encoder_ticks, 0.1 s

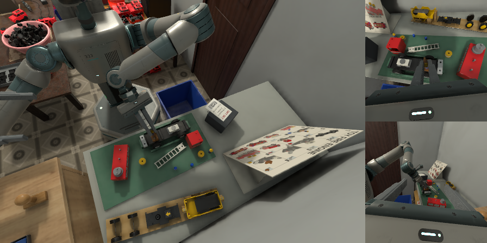R joints 48 54 11 120 -57 75 -8, 463 -269 1095, 30 94 -13, 95 -31 -3, 128. L joints 127 17 -110 125 -104 84 120, 584 61 887, 66 15 -73, 22 -98 0, 14. Torso joints 447. Base. Camera 866 8 1556, -36 27 -90, 46 88 8
2592,2667,2168,3411,1403,2906,1958,128,3493,2243,796,3471,867,3000,3410,14,447,0,0,2048

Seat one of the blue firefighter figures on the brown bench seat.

2592,2667,2167,3410,1403,2907,1958,128,3492,2243,794,3469,868,2997,3409,0,447,0,0,2048
